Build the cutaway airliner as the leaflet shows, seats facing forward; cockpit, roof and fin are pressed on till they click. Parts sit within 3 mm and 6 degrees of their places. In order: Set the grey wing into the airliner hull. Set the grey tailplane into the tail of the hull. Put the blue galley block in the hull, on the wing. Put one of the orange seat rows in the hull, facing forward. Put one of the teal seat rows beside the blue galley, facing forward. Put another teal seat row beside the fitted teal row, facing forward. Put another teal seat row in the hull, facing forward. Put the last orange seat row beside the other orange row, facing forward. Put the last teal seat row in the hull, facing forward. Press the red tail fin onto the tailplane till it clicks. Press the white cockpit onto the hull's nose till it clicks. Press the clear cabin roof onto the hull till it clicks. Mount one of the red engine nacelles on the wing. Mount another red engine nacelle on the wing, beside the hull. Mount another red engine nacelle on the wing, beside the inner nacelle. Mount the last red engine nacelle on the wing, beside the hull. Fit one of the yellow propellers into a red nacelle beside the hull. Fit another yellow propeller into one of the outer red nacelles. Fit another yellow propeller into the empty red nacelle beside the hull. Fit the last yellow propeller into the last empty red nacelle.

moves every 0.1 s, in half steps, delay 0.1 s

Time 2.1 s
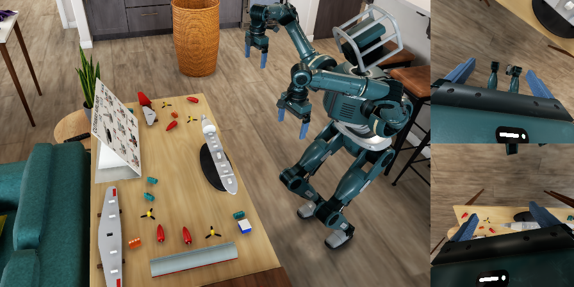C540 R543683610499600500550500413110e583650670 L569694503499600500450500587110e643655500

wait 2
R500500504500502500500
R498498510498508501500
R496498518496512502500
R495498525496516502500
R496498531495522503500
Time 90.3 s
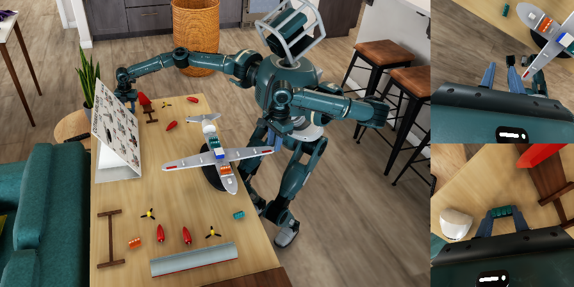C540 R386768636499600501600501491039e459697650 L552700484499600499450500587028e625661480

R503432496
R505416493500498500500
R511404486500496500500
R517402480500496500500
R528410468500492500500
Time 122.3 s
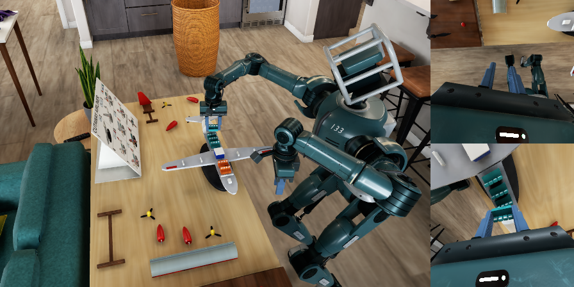C540 R497735555500600499401500489039e543686613 L549700434498600500501500600028e610661394

R488524513503480501500
R494514501500490500500
R497508499
R500504500500498500500
R500502500
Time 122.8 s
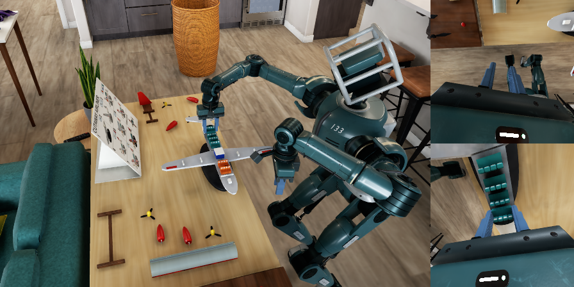C540 R495740558500600500403500475039e544689615 L549700434498600500501500600028e610661394

hold
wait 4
R500502500
R499506503
R499510503
R498510501
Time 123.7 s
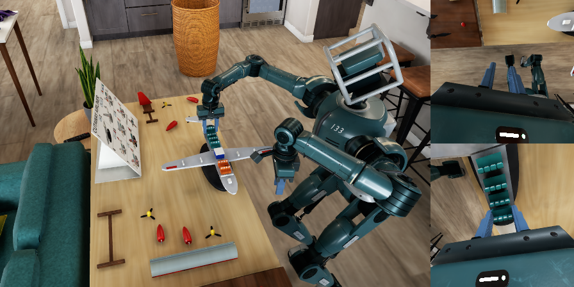C540 R495740558500600500403500475039e544689615 L549700434498600500501500600028e610661394

R500508500
hold
R500504500
R500508500
R500508500
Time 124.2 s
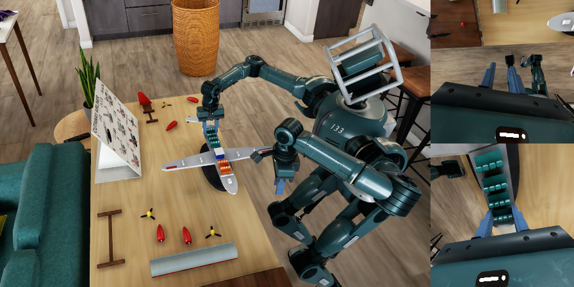C540 R495742558500600500403500475039e544690615 L549700434498600500501500600028e610661394

R500506500
R500504500
hold
R500502500
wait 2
R500502500500500500511
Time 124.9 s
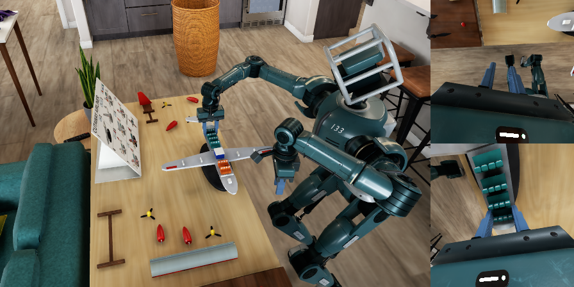C540 R495744558500600500403500475039e544690615 L549700434498600500501500600028e610661394

hold
hold
hold
R500480500
R500446500
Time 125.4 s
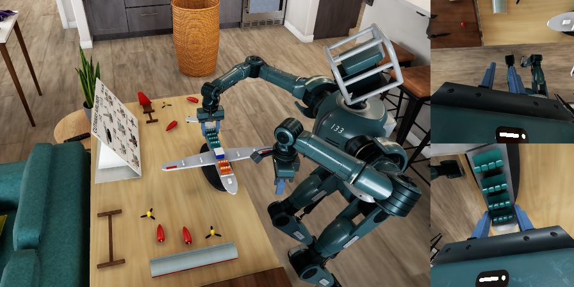C540 R495744558500600500403500475050e544690615 L549700434498600500501500600028e610661394

R504432507500492500500
R509450518500476500500
R514472533500458500500e521490523
R520482544500442500500e531492534
R524484551500434500500e535500538
